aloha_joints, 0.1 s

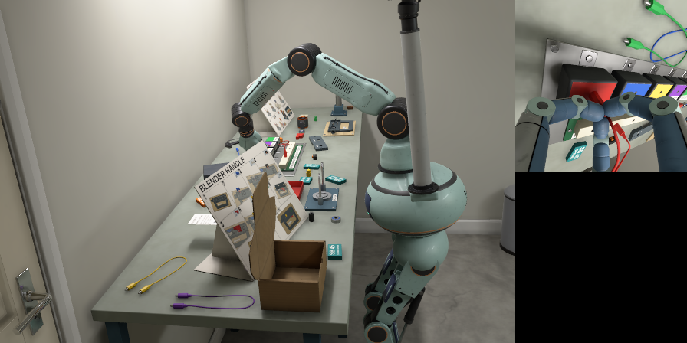R joints 15 47 81 -39 50 114, 548 -278 929, -6 -50 -86, -18 -84 51, 2, tips 0 -5 129, 9 5 132, -10 5 133. Torso joints 306. Base. Camera 62 1757 1629, 22 -91 -34, -98 -20 -9
[0.257, 0.816, 1.412, -0.683, 0.866, 1.982, 0.01, 0.000, -0.005, 0.129, 0.009, 0.005, 0.132, -0.010, 0.005, 0.133, 0.306, 0.000, 0.000, 0.000]

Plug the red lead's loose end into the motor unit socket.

[0.259, 0.831, 1.406, -0.683, 0.857, 1.983, 0.00, 0.000, 0.000, 0.125, -0.007, -0.004, 0.119, 0.007, -0.004, 0.119, 0.306, 0.000, 0.000, 0.000]
